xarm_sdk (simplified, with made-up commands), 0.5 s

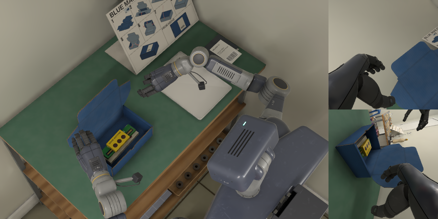R 585 -216 146, 65 16 -74, -6 99 16, 68, tips 15 5 124, 24 89 126, 6 88 125, -10 40 66, -21 39 60. L 518 139 262, 71 -28 -64, -58 26 -77, 71, tips 15 -5 124, 21 -89 125, 4 -93 125, -12 -94 122, -28 -91 109. Base. Camera -93 506 1604, 33 -40 -85, -75 -66 2
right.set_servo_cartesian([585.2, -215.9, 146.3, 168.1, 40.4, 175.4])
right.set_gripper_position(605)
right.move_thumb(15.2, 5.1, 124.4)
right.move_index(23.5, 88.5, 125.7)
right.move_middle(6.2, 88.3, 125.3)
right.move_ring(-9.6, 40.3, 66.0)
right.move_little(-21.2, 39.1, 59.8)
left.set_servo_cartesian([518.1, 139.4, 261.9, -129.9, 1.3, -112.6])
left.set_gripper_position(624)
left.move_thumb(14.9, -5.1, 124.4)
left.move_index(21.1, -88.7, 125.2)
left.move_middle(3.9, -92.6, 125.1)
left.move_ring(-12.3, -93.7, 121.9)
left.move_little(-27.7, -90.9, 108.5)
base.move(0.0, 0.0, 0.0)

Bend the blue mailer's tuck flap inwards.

right.set_servo_cartesian([625.5, -199.7, 150.5, 172.4, 65.2, 207.0])
right.set_gripper_position(405)
right.move_thumb(15.2, 16.6, 124.5)
right.move_index(23.5, 76.8, 125.7)
right.move_middle(6.2, 77.2, 125.3)
right.move_ring(-9.6, 40.3, 66.1)
right.move_little(-21.0, 39.1, 59.9)
left.set_servo_cartesian([575.7, 37.7, 284.9, -120.5, 1.0, -96.8])
left.set_gripper_position(534)
left.move_thumb(14.9, -7.4, 124.3)
left.move_index(21.1, -84.7, 125.2)
left.move_middle(4.0, -85.5, 125.1)
left.move_ring(-12.3, -86.0, 122.0)
left.move_little(-27.7, -87.9, 109.5)
base.move(0.0, 0.1, 0.0)
